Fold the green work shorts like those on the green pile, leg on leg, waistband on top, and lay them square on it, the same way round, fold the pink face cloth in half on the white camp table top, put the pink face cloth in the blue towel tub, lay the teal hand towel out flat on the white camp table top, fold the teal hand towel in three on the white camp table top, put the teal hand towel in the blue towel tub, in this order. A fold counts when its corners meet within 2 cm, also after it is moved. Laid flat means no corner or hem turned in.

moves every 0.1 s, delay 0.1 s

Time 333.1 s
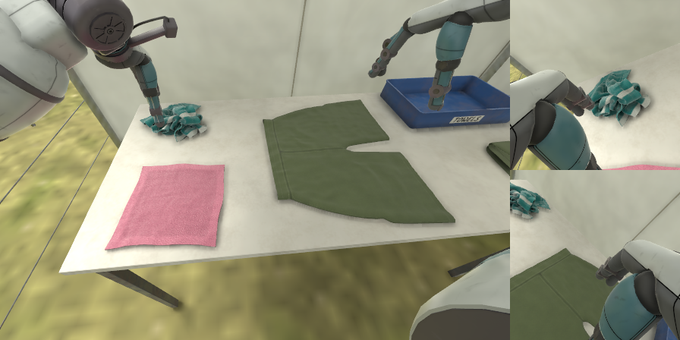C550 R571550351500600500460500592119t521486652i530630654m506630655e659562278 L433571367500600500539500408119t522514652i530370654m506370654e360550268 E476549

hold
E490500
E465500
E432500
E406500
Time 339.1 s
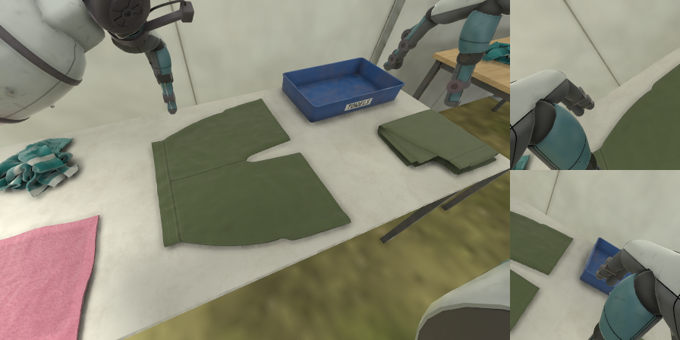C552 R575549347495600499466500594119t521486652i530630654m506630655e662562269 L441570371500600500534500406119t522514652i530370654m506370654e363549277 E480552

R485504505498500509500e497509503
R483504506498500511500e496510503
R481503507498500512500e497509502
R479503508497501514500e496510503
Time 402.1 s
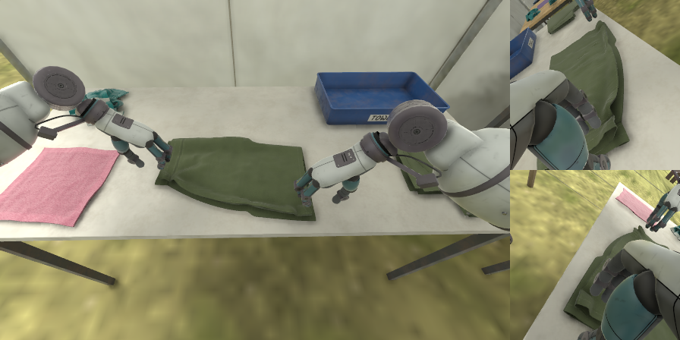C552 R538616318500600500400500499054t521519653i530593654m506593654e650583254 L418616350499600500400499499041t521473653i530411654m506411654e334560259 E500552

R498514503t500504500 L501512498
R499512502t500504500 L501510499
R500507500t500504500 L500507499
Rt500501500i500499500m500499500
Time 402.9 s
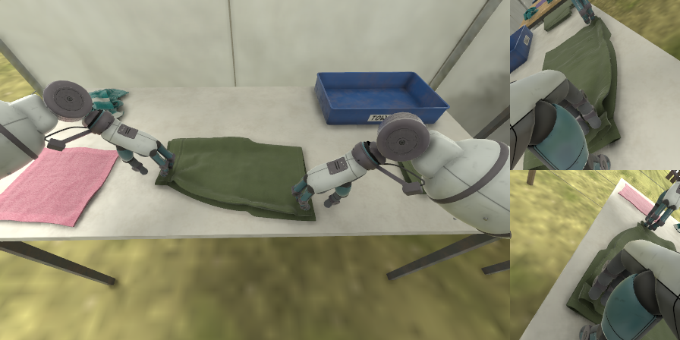C552 R537623319500600500400500499039t522528653i530586654m506587654e649586254 L418622349499600500400499499041t521473653i530411654m506411654e334562258 E500552

Rm500501500
Rt500499500
hold
R500501500 L500501500
hold
R500501500 L500502500
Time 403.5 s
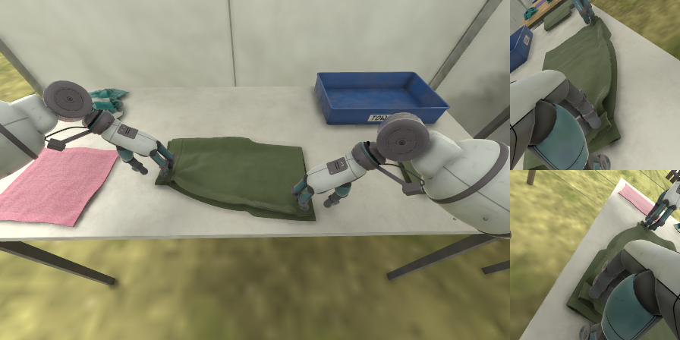C552 R537623319500600500400500499041t522527653i530589655m506589654e649586254 L418623349499600500400499499041t521473653i530411654m506411654e334562258 E500552

R500501500
R500502500 L500502500
hold
R500501500 L500501500
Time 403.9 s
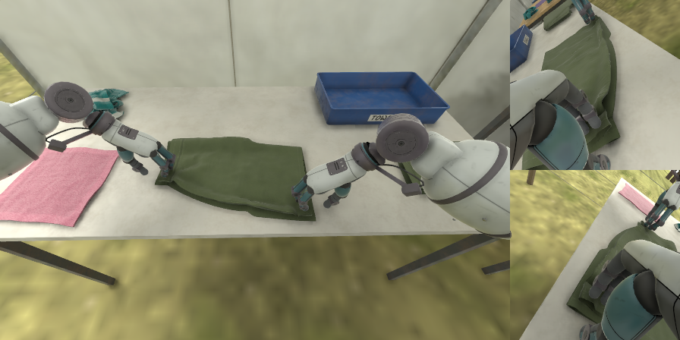C552 R537623319500600500400500499041t522527653i530589655m506589654e649586253 L418623349499600500400499499041t521473653i530411654m506411654e334562258 E500552

R500501500 L500501500
hold
R500501500 L500501500
hold
hold
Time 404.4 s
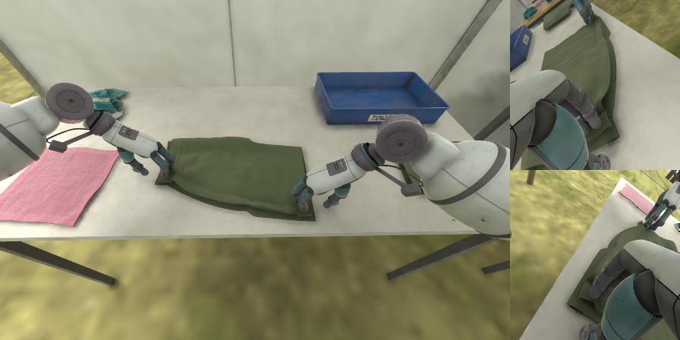C552 R537624319500600500400500499041t522527653i530589655m506589654e649587253 L418624349499600500400499499041t521473653i530411654m506411654e334563258 E500552

hold
R501500500 L499500500
R502501499 L498501500
R502501498 L497501500
R502501498 L497501500
R502501498 L497501500
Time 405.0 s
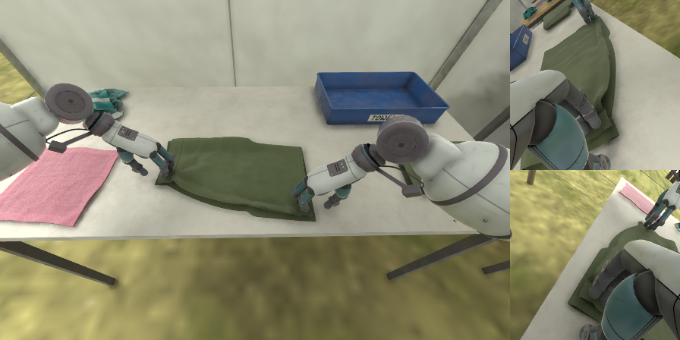C552 R538624319500600500400500499041t522527653i530589655m506589654e649586253 L417624349499600500400499499041t521473653i530411654m506411654e334563257 E500552

R502502498 L497502500
R502502499 L497502500
R502501499 L497501500
R502501498 L497501500
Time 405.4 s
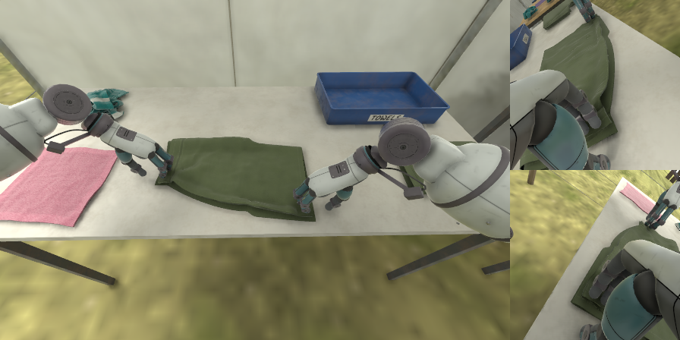C552 R539625318500600500400500499041t522527653i530589655m506589654e650586252 L416625349499600500400499499041t521473653i530411654m506411654e334562257 E500552

R502501498 L497501499
R502501499 L497501499
R502501499 L497501500
R502501498 L496502500
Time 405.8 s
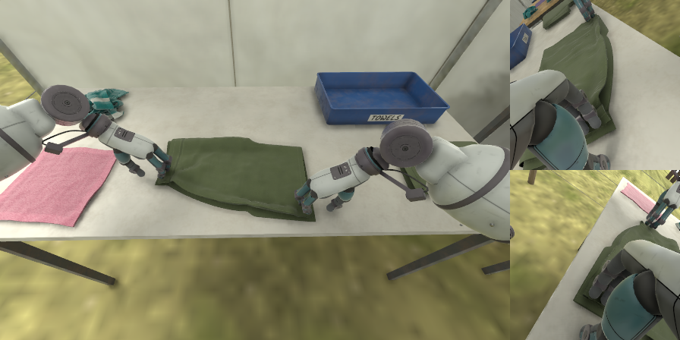C552 R539625318500600500400500499041t522527653i530589655m506589654e650585251 L415625349499600500400499499041t521473653i530411654m506411654e333562256 E500552

R502501498 L496502500
R502501498 L497501500
R502501498 L497501500
R502501499
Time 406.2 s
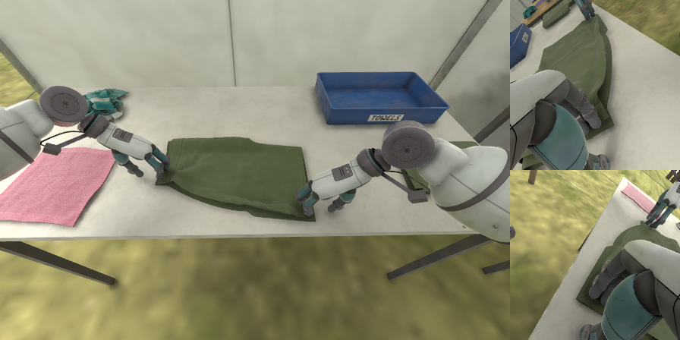C552 R540626317500600500400500499041t522527653i530589655m506589654e651584249 L413626349499600500400499499041t521473653i530411654m506411654e333562256 E500552

hold
hold
R499498500 L501497500
R498495501 L502495500
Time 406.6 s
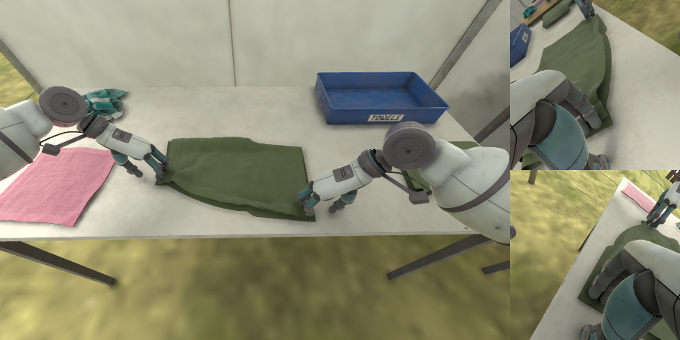C552 R541626317500600500400500499041t522527653i530589655m506589654e651584249 L413626349499600500400499499041t521473653i530411654m506411654e333562256 E500552

R498493501 L503493499
R497494501 L504493499
R497495502501500500500 L504494499500500499500
R497497503 L505497500
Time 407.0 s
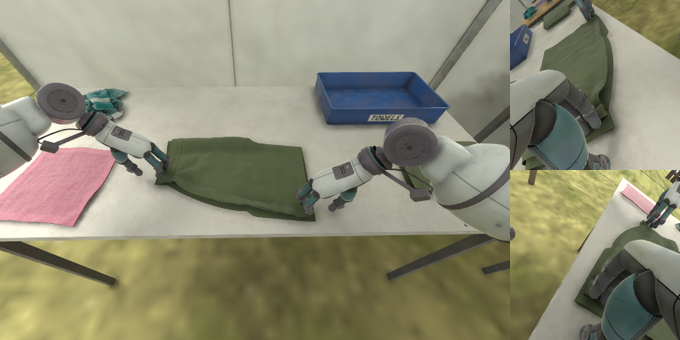C552 R540624317500600500400500499041t522527653i530589655m506589654e651584250 L414623349499600500400499499041t521473653i530411654m506411654e333562256 E500552

R496499503 L507499500
R495500504 L508500499
R496501503 L507502499
R498502502 L504503500
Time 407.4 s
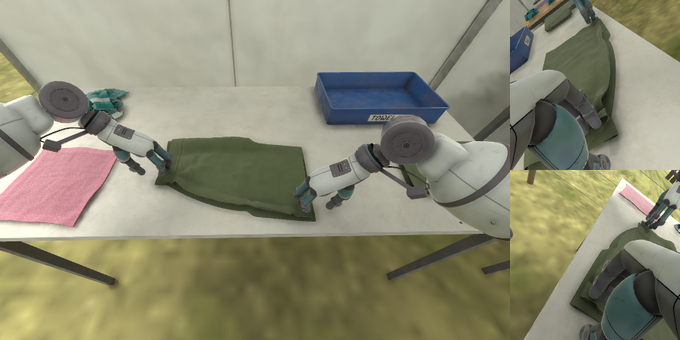C552 R538623318500600501400500499041t522527653i530589655m506589654e650585252 L417622348500600500400500499041t521473653i530411654m506411654e333562256 E500552

R499504501 L502504500
R500505500 L501504500
R500505499 L501505500
R500505500 L500506500
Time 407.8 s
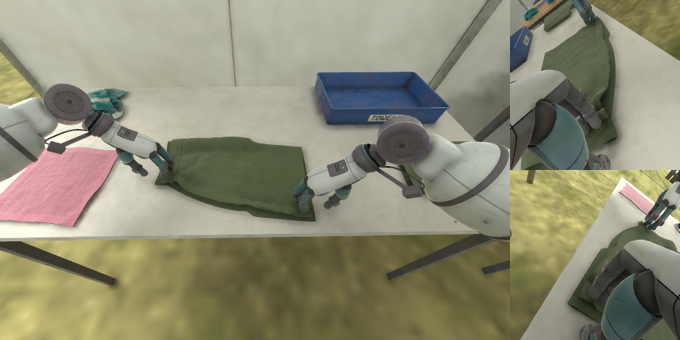C552 R538624319500600500400500499041t522527653i530589655m506589654e649586252 L418624348500600500400500499041t521473653i530411654m506411654e334563257 E500552

R500505500 L500506500
R500505500 L500505500
L500503500
hold
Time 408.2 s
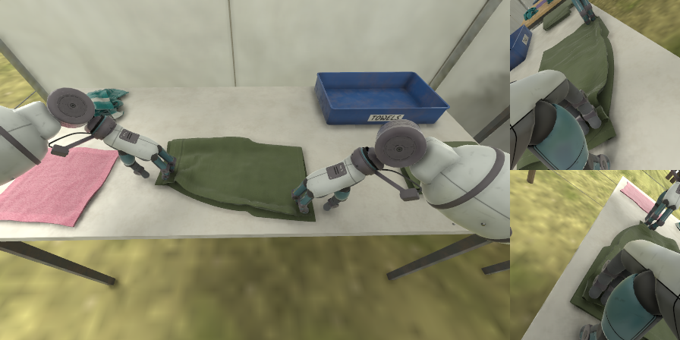C552 R538626319500600500400500499041t522527653i530589655m506589654e649587252 L418626348500600500400500499041t521473653i530411654m506411654e334564257 E500552

Lm500501501
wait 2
R500501500
Li500500501
R500501500
R500501500
hold
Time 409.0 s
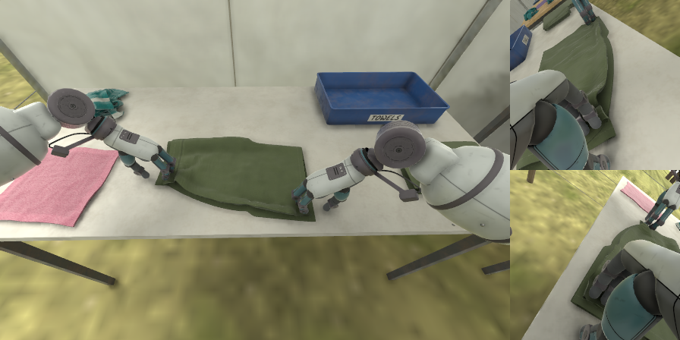C552 R538627319500600501400500499041t522527653i530589655m506589654e649587252 L418626348501600500400501499041t521473653i530412655m506411655e334564257 E500552

R500501500
Ri501499499 Li500499500m500499500
R500502500
Lm500499499
Rm500501501
Li500499499
Ri500500501
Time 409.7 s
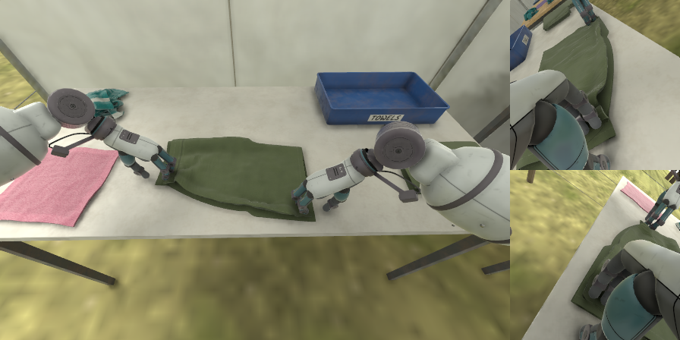C552 R538627319500600501400500499041t522527653i530588654m506588654e649587252 L418626348501600500400501499041t521473653i530411655m506411654e334564257 E500552

hold
R501501500i499500501 L498502500
R502501499 L497501500m500500501
R503501499 L497501500m500501501
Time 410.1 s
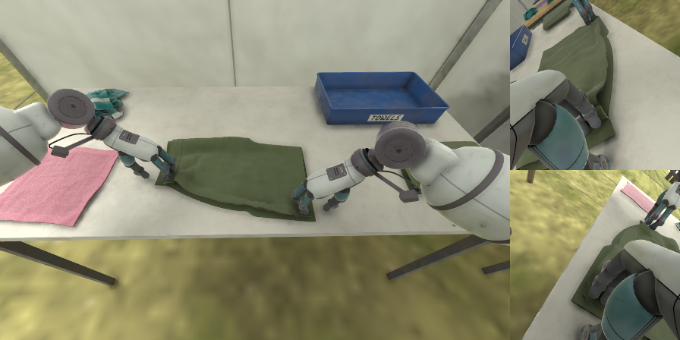C552 R538627319500600501400500499041t522527653i530589655m506589655e649587251 L418627348501600500400501499042t521473653i530411654m506410654e334564257 E500552

R503502499 L497501500i501500501
R502502499 L497501500
R502501498i500500499 L496502500
R502502498 L496502500
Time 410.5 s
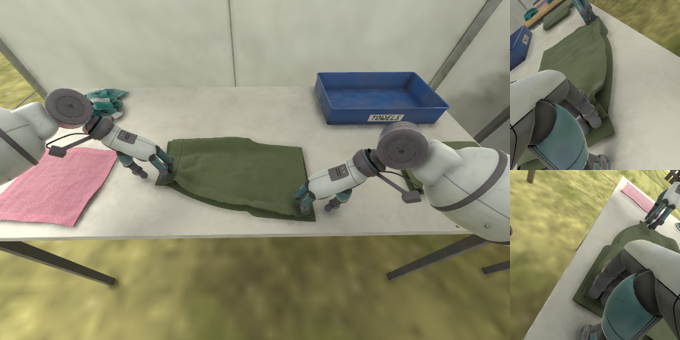C552 R539627318500600501400500499042t522527653i529589655m506590655e650586251 L416626348501600501400501499042t521473653i530410655m506410655e334564256 E500552

R503502498i500499499 L497501500i500501500m500502500
R503501498 L497502500
L497502500i499501500
R502502499i501499500m500499499 L496501500
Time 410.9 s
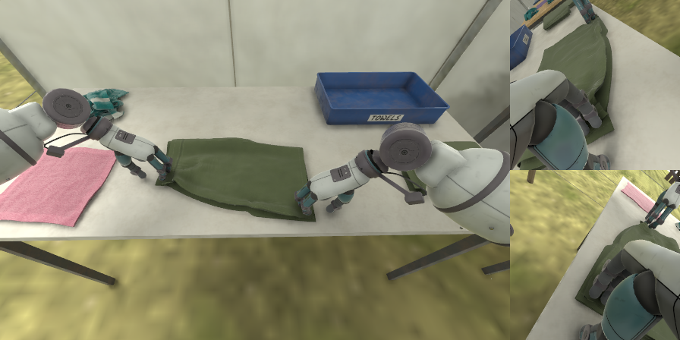C552 R540627318500600501400500499042t522527653i529589654m506590655e651585249 L415626348501600501400501499042t521473653i530410655m506411655e333563256 E500552

R503502498 L496501500
R503501498 L496502500i500501500
R503501498 L497502500
R503501499m500499500 L497501500i500501499
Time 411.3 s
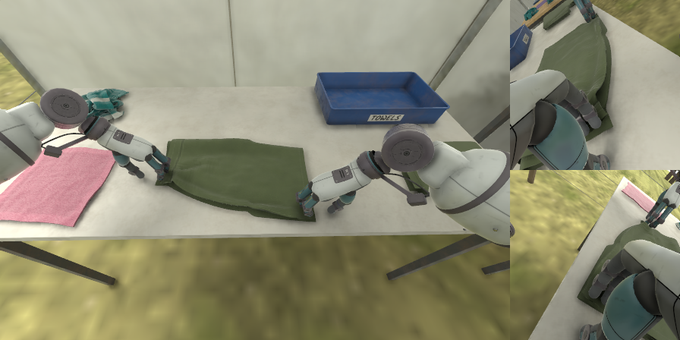C552 R541627317500600501400500499041t522527653i530589654m506589654e651585248 L414627348501600501400501499041t521473653i530411655m506412655e333563255 E500552

R502501499 L497501499
Lm500500499
R501501500i500499500 L499501500
Ri499499501m500498501
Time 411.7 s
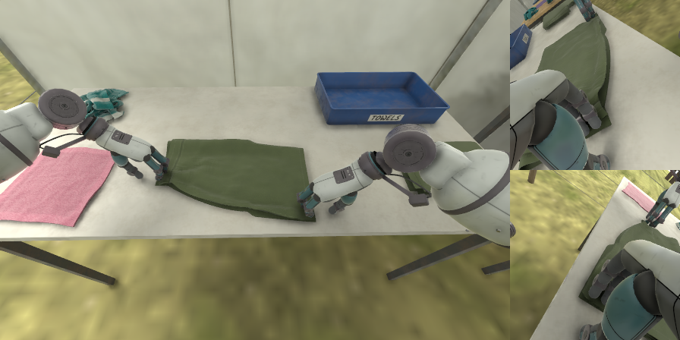C552 R541627317500600501400500499041t522527653i530589654m506590654e652584248 L413627348500600500400500499040t521473653i530412654m506412654e333563255 E500552

Lm500499500
hold
R501499500 L500497500i500500501
R501496500 L499494500m500499501
R501493500 L498492501i500500501
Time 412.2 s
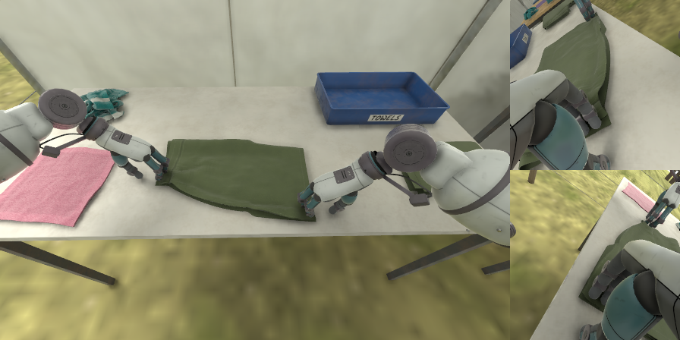C552 R541627317500600501400500499041t522527653i529588655m505589655e652584248 L413626348500600500400500499041t521473653i530412654m506411654e333563255 E500552

R500491500i500500499 L498492500
R500490500499500500500m500501499 L498491500
R500490500i501500499 L498490501m500501500
R500490500 L499490501
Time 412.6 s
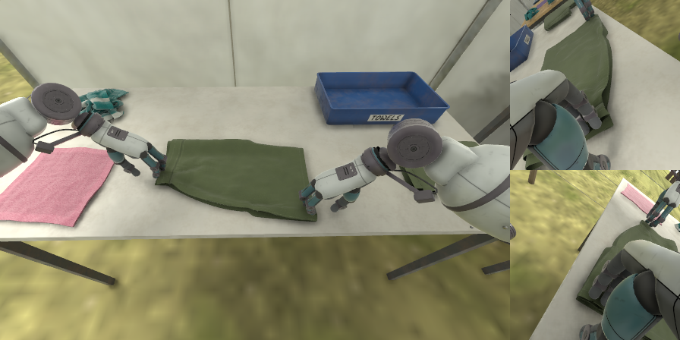C552 R542623316500600500400500499040t522527653i529588655m506588655e652583249 L412623348500600500400500499041t521473653i530412655m506410655e332561254 E500552

R500490500500501500500i501500500 L499490502499500501500
R499488500500505500500 L500489504
R498488501500509500500i500501500 L500488507
R498488501500512500500 L500488511
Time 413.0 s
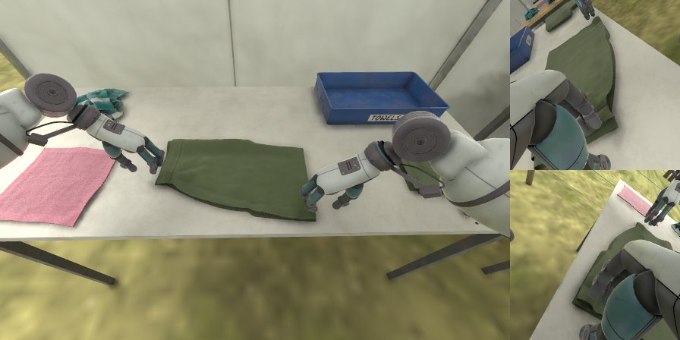C552 R541619316500600500400500502041t522527653i530588654m506589654e653581249 L411618349499600500400499499041t521473653i530412655m506411655e333561255 E500552

R497487502500513500500 L500487515
R496487503500512500500 L500488519
R494487503500512500500 L501489522
R494488503500513500500 L500490524e509501520
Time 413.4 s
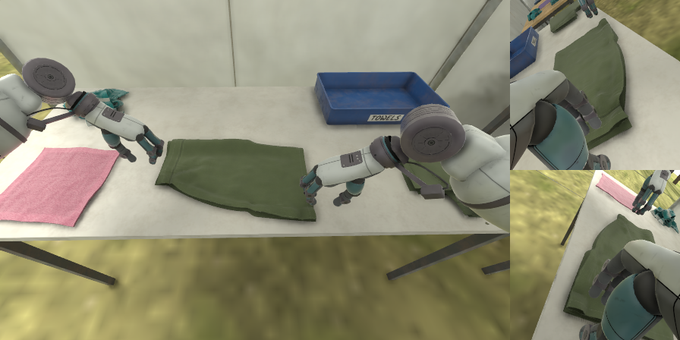C552 R540613317500600500402500520041t522527653i530589654m506589654e654579249 L411613355500600499400500499041t521473653i530412655m506411655e335562261 E500552

R494488504500513501500 L500492523
R494488504500514501500 L501494520
R493488504501515500500t500498500i500501500m500501500 L502497517
R493489505501516500500 L501499515
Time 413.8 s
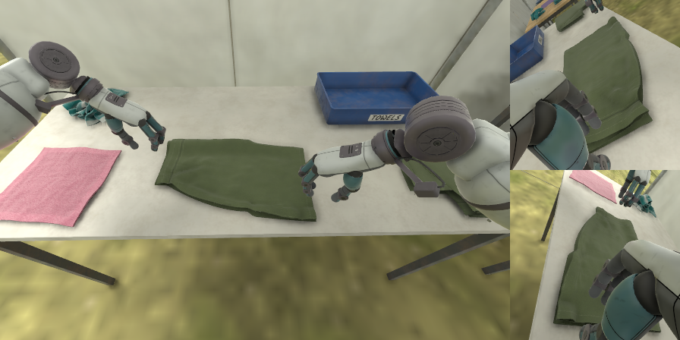C552 R538608319500600499408500539041t522527653i530589654m506589654e653579250 L412609365500600499400500499041t521473653i530412655m506411655e339562268 E500552

R494489506500517500500m500502500 L501501514
R494489507500517500500 L502500514
R493490508501517500500t500499500i499501500m500502500 L503500513
R493491508501517500500 L503500512
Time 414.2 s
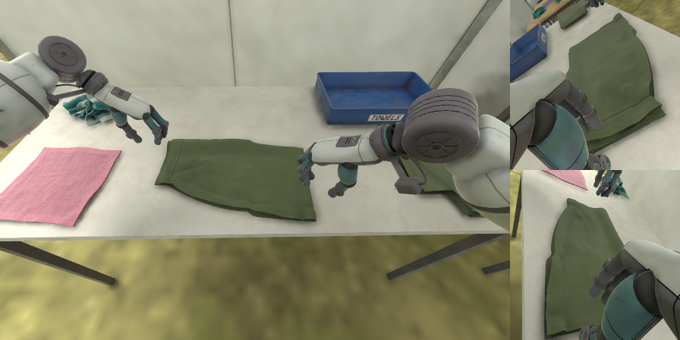C552 R535603321500600499421500561044t521526653i530590654m506590654e651581254 L412609371500600499400500499041t521473653i530412655m506411655e342564274 E500552

R492491508500516500500t500498500i500502500 L504500511
R492491509500515500500m500501500 L504500510
R493492510500514500500t500498500 L504500510
R493493509500514500500 L504501509
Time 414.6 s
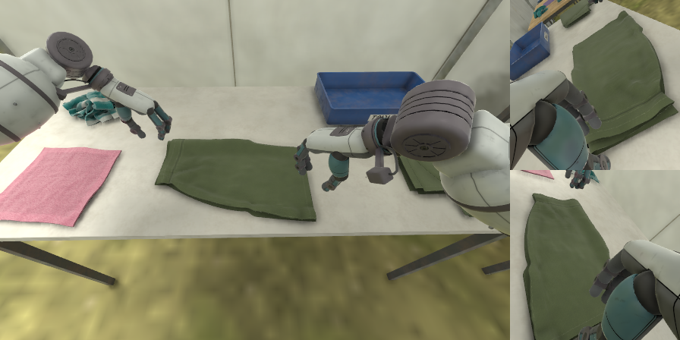C552 R532599325500600499438500578047t521524653i530592654m505592654e646585261 L414609376499600499400499499041t521473653i530412655m506411655e345565278 E500552

R493493509501513500500i500501500m500501500 L503500508
R493494508501512499500 L503500507
R494494508500511499500t500499500i500501500m500501500 L504499506e503497505
R495495507500510500500 L504500505
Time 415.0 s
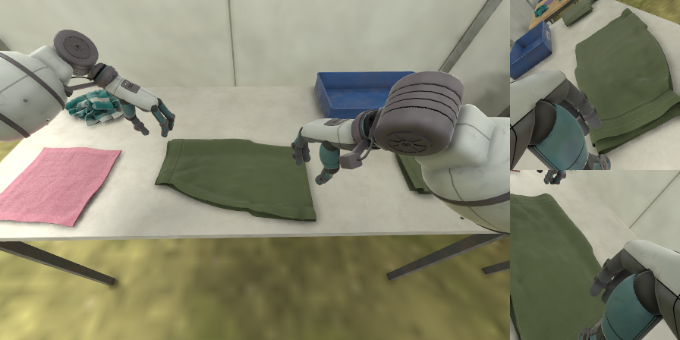C552 R529596329500600500454500589049t521523653i530593654m505593654e640589269 L415609379499600499400499499041t521473653i530412655m506411655e348566281 E500552

R495496506500508500500 L503500504
R497498503500505500500
L500500501
hold
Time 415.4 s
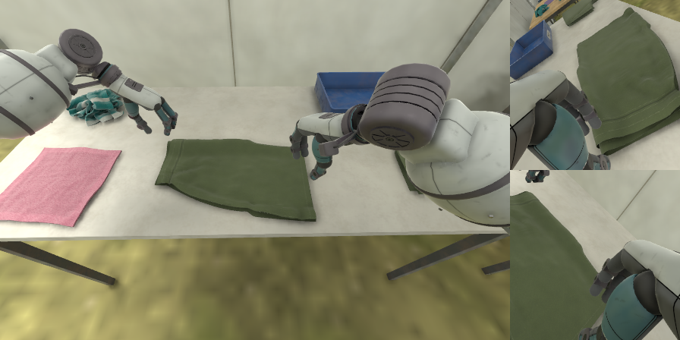C552 R527594331499600499465500594050t521523653i530593654m505593654e635591274 L417609381499600499400499499041t521473653i530412655m506411655e349565283 E500552

hold
hold
Rt500496501i499506502m500495498 L500500500
Rt500485502i497514502m501479485
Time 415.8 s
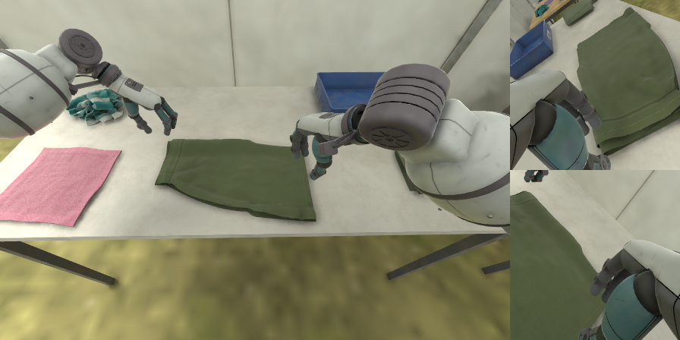C552 R527594331499600500465500594050t521523653i530593654m505593654e635591274 L417609381499600499400499499041t521473653i530412655m506411655e349565283 E500552

Rt500475501i494527500m502464462
Rt501473499i493526498m502468449
Rt501480498m502482459
Rt500486497i497511497m501496479
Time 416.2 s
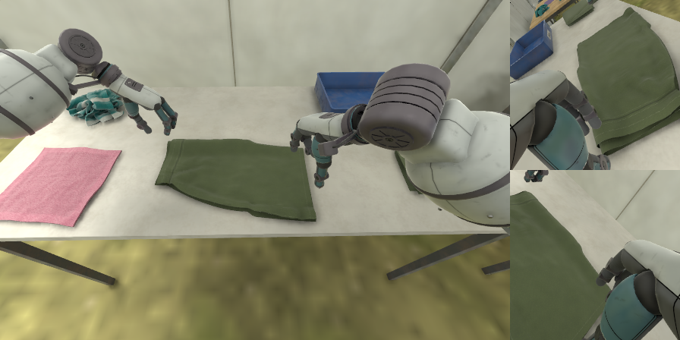C552 R527594331499600500465500594072t521496654i524622655m508556610e635591274 L417609381499600499400499499041t521473653i530412655m506411655e349565283 E500552

Rm501498492
Rm500500494
hold
hold
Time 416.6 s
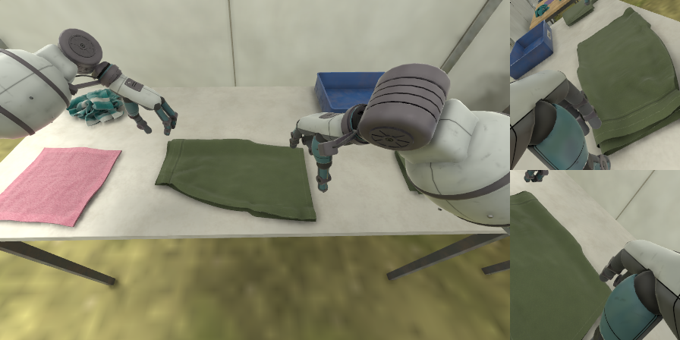C552 R527594331499600500465500594085t521486652i522629653m508554594e635591274 L417609381499600499400499499041t521473653i530412655m506411655e349565283 E500552

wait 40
R498500501t500502501i499494502
R489500501501501498500i500497501 L500500501499501499500
R479500502501502496500t500505501i500496501 L500500503498502499500
R470500502501503495500t500503501i500500501e466506536 L500501505497502500500
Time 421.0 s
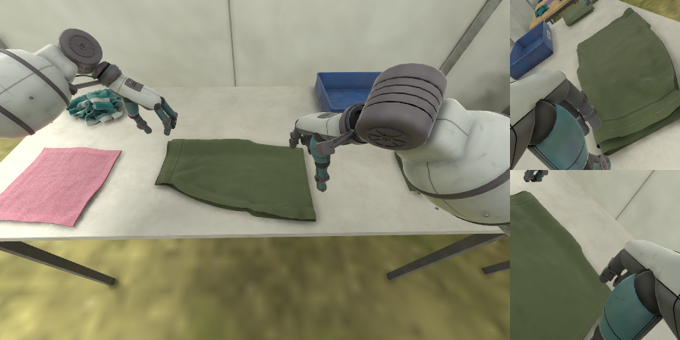C552 R525594332500600500466500594082t521487652i521626654m508554593e633591277 L417609381500600499400500500041t521473653i530412655m506411655e349565284 E500552

R466501503502503494500t500503501i500497501e462503539 L501501505497502500500i500499500m500499500
R463501503502503494500t500503501e462491543 L502500504497502500500
R460501503502503494500t500502500e463478547 L502500504497503499500
R458500503502504493500t500504500i500498499e461469549 L502500504496503499500
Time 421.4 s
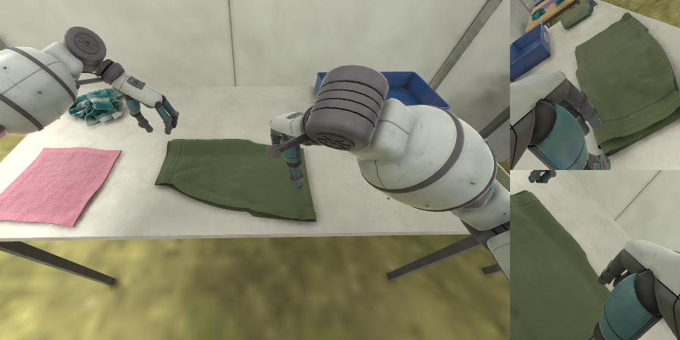C552 R512595333508600502470501595076t521491653i522621655m508554593e618592293 L417609383500600495400500503042t521473653i530411655m506411655e352566287 E500552

R456501504502504493500i500500499e456465548 L502501504496503500500t500501501
R454502505503504492500t500504500i500501499e453458547 L502500504496503500500t500501500
R453503505502504492500t500505500i499502498e449452545 L504501503496503500500t500501500i500499499m500499499
R452503505502504492500i499500498e445447541 L503500503496503500500t500501500m500499500
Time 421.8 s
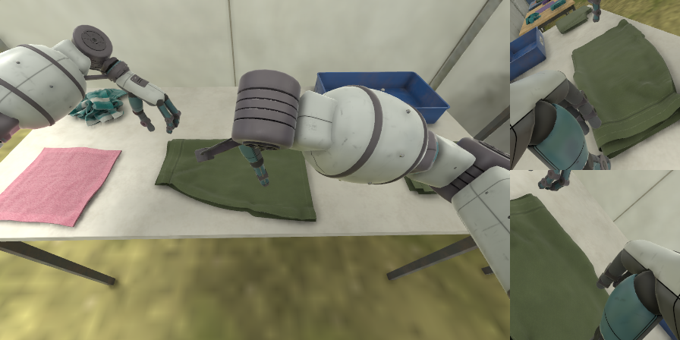C552 R494596335520598505476500597068t521496653i522614657m508554593e599577314 L418609384501599489400502508043t521474653i530411655m506410655e357566292 E500552

R451504505502504493500t500505500i499502498e441445535 L504501502495503499500
R451504506503504493500t500506500i500510498e438444529 L504501502495503499500
R451504506503505492500t500509500e434445523 L504502501495504500500i500499500
R452504506503505492500t500510500e432444516 L504502501496504500500
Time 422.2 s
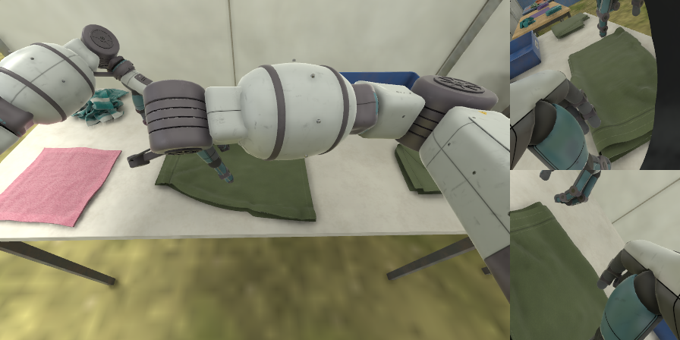C552 R474597338532594506482499598063t521502654i521617655m508554593e574554329 L420610385501598482401504512045t521475653i530410654m506409655e361566297 E500552

R452505506502504493500t500501500i500493501m500500499e430443508 L504501501496503500500
R454508507502503493500t500498500i500501500m501500500e433458502 L504502500497502500500
R456510507502503492500t500500499i500499499e438483498 L505503500
R458516507502502492500t500504500i500500498m500500501e444514495 L505506498
